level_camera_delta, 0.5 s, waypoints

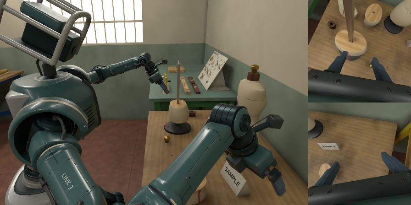R 249 366 429, 50 84 22, 42 0 -91, 110. L 58 378 1156, 54 84 4, 7 0 -100, 66. Base. Camera 651, -1 37 93, 100 2 0

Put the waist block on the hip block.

R500501501500500500500 L500500501500500498500 B492488490
